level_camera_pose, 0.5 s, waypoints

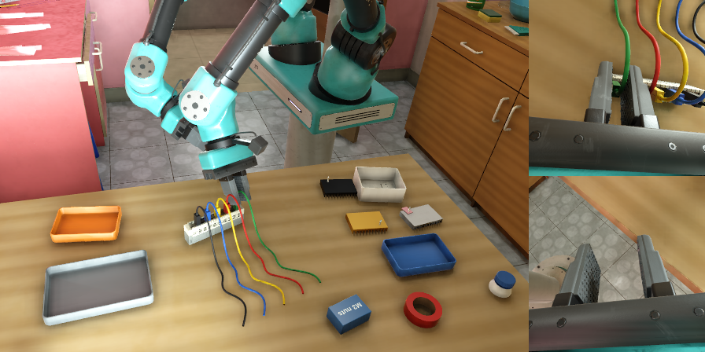R -94 567 886, 81 48 -34, -39 0 -92, 40. L -17 569 681, 32 83 -46, -82 -1 -58, 13. Camera 639, 4 60 80, 100 -6 0
R477642471581548466461500408040 L496642420532583454418499442013

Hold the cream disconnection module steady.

L496643420532583454418499442000
